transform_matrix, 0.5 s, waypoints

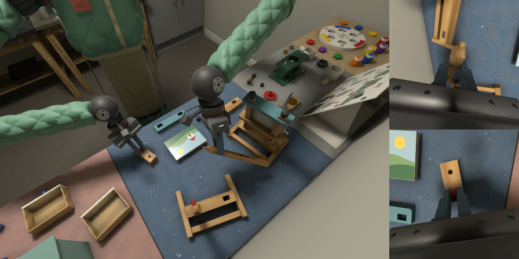R 630 -27 47, 36 23 -91, 53 -85 -1, 13. L 808 221 172, 49 -2 -87, -87 8 -49, 21. Camera 1037 70 691, -52 17 -83, 38 92 -4
right matrix: 0.773 0.526 0.356 0.630 0.474 -0.851 0.226 -0.027 0.422 -0.006 -0.907 0.047; gripper: 0.013
left matrix: -0.080 -0.866 0.494 0.808 -0.997 0.078 -0.025 0.221 -0.017 -0.495 -0.869 0.172; gripper: 0.021

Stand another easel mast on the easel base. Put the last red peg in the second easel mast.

right matrix: 0.773 0.526 0.355 0.630 0.475 -0.851 0.226 -0.027 0.421 -0.006 -0.907 0.046; gripper: 0.000
left matrix: 0.359 -0.764 0.536 0.847 -0.886 -0.459 -0.061 0.204 0.293 -0.454 -0.842 0.223; gripper: 0.000
